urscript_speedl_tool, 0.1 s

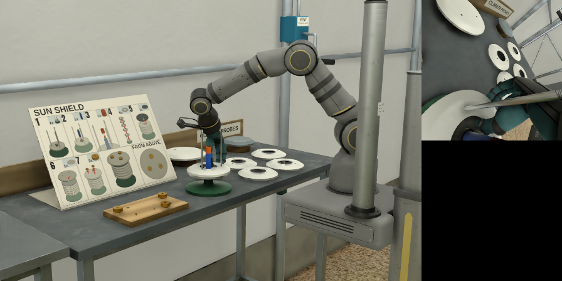R 16 441 1632, 2 98 -19, 49 15 86, 38, tips 13 14 104, 20 65 105, 6 65 105. Base. Camera 1355, 0 22 98, 100 0 0

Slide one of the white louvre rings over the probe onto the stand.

speedl(in_tool([0.000, 0.000, 0.000, 0.00, 0.00, 0.00]), a=5)
rq_move(122)
set_thumb([-0.001, -0.014, 0.000])
set_index([0.000, 0.000, 0.000])
set_middle([0.000, 0.000, 0.000])
set_base([0.000, 0.000, 0.00])
